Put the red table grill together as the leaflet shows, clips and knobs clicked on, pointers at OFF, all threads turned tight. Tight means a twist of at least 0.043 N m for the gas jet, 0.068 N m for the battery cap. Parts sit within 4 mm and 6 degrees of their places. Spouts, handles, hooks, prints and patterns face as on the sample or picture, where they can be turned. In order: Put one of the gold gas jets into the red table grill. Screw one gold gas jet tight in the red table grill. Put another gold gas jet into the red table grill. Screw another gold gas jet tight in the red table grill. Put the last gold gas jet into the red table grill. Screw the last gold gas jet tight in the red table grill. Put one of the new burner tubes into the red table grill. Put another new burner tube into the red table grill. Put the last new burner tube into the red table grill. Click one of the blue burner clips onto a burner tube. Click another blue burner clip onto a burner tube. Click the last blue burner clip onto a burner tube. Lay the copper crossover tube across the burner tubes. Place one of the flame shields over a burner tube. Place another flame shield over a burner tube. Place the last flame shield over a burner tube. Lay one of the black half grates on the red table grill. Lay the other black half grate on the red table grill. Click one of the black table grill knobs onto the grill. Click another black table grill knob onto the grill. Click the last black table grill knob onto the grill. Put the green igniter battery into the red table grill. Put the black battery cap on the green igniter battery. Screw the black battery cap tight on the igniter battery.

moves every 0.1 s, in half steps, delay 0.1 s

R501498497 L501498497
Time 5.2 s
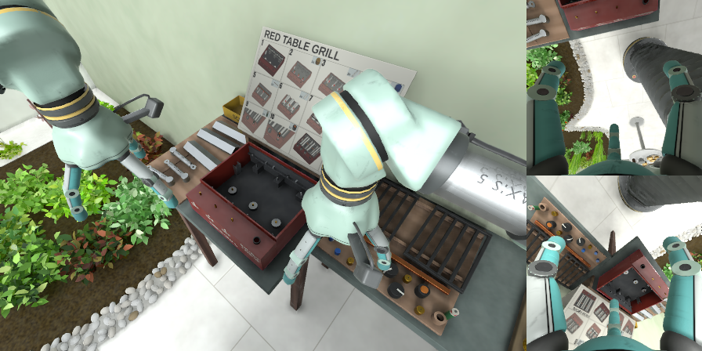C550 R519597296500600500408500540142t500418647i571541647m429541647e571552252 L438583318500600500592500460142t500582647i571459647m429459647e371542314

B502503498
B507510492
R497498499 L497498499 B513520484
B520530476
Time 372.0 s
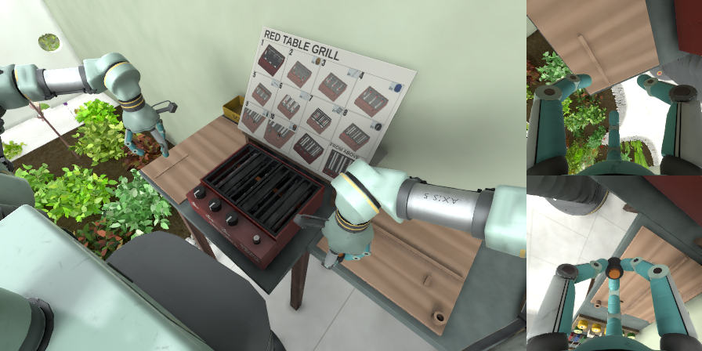C550 R526640313501600500554500584020t500482646i516509646m485509646e573552269 L409633397500600500578500437074t500545647i539478646m461477646e347565364

R357472538499384503500
R359478538500386500500
R362482536501390502500
R378488531501402502500
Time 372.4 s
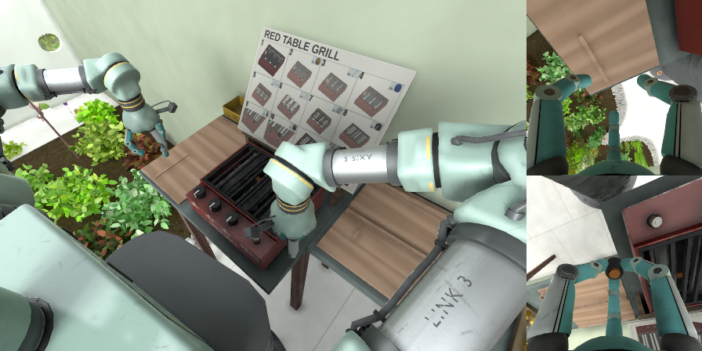C550 R498635321501600500479500598020t500482646i516509646m485509646e556546290 L409633397500600500578500437074t500545647i539478646m461477646e347565364

R401492525501418502500t500512495i485490491m517491490
R434500516501444502500
R463504508501468502500
R484508501501486502500
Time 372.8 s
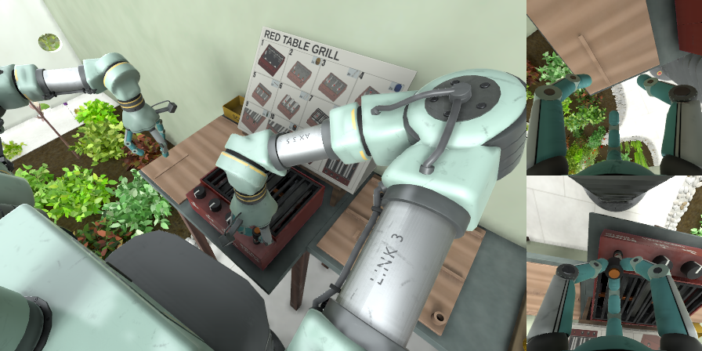C550 R486636324500600500449500586020t500481646i517509646m486508645e545545301 L409633397500600500578500437074t500545647i539478646m461477646e347564364

R496510499
hold
hold
hold
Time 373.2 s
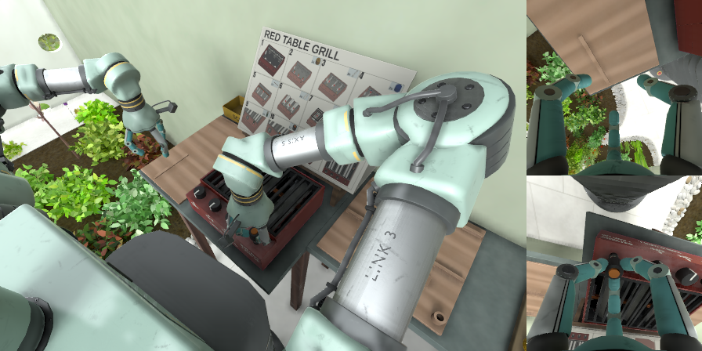C550 R486637324500600500447500585020t500481646i517508646m486508645e544547302 L409633397500600500578500437074t500545647i539478646m461477646e347564364

R501498496
hold
hold
Rm515491491
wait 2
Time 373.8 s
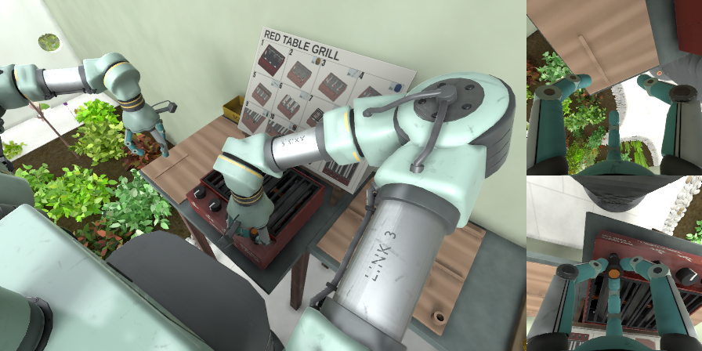C550 R486637324500600500447500585020t500481646i516508646m485508645e544547301 L409633397500600500578500437074t500545647i539478646m461477646e347564364

hold
hold
R502498495
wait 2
R501498497
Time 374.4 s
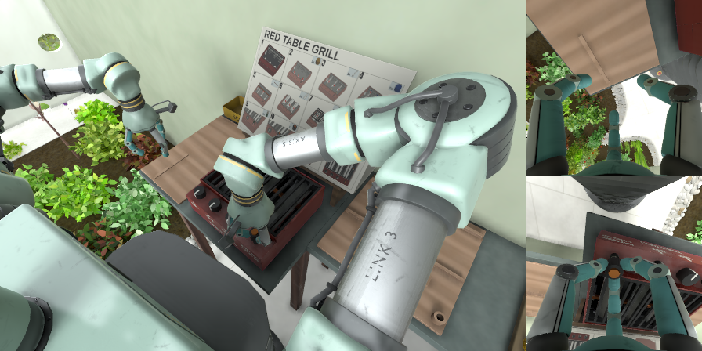C550 R486637324500600500447500585020t500481646i516508646m485508645e545547301 L409633397500600500578500437074t500545647i539478646m461477646e347564364

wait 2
R501500497
R501502497
R501506497
R501508496
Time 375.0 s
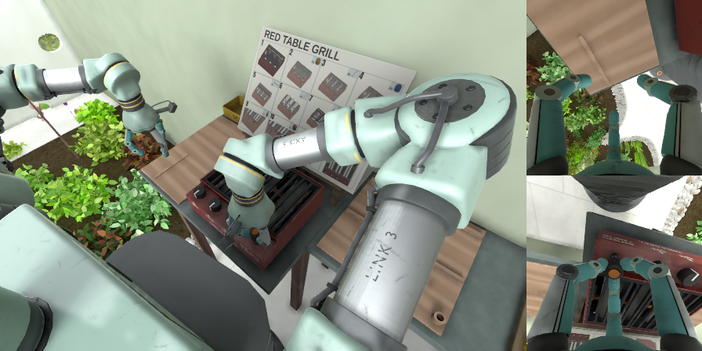C550 R486638324500600500447500585020t500481646i516508646m485508645e545547301 L409633397500600500578500437074t500545647i539478646m461477646e347564364

R501510496
R501510496
R501510497t500513494i484492491m515490491
R499510498
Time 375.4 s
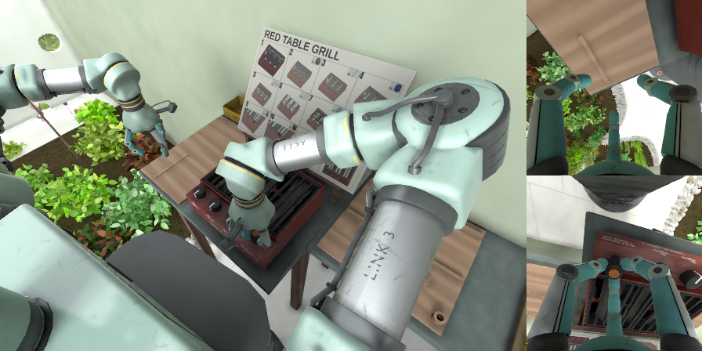C550 R486640324500600500447500585020t500481646i516509646m485508645e545549302 L409633397500600500578500437074t500545647i539478646m461477646e347564364

R499508498
R499508496
R501506496
R501506496
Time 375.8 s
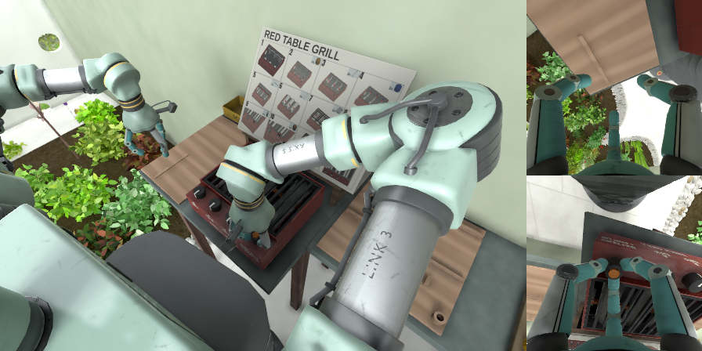C550 R486642324500600500447500585020t500481646i516509646m485508645e544550303 L409633397500600500578500437074t500545647i539478646m461477646e347564364

hold
hold
R501498496
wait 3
Ri486490491m516491491
hold
R501498496500510500500t500513494i485489491m517491490
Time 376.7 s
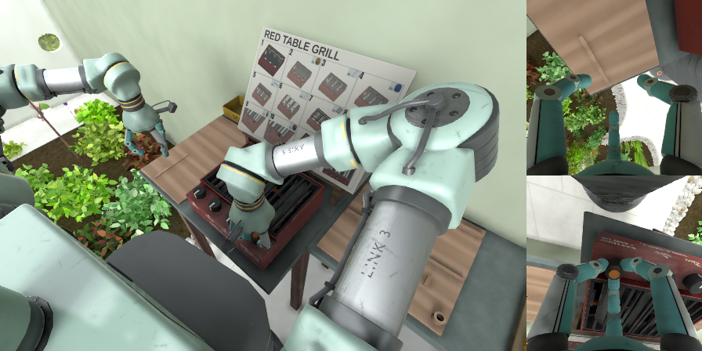C550 R486642324500600500447500585020t500482646i516509646m485508646e544550303 L409633397500600500578500437074t500545647i539478646m461477646e347564364

R501498496500538500500
R498498494500564500500
R498498494500580500500
R498498494500590500500
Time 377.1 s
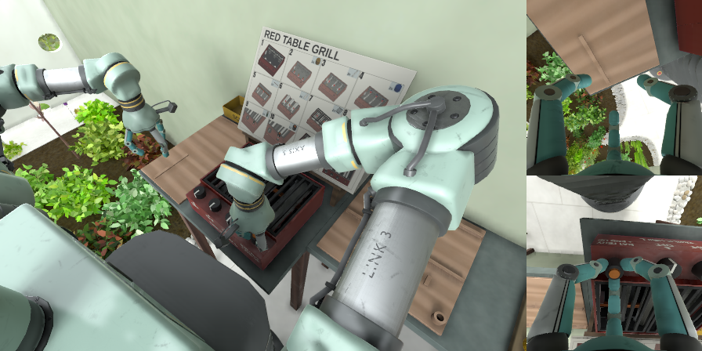C550 R486642324500600500476500597020t500482646i516509646m485509646e545552303 L409633397500600500578500437074t500545647i539478646m461477646e347564364

R498498494500608500500
R499498496500624500500
R499498496500632500500
R499498496500634500500
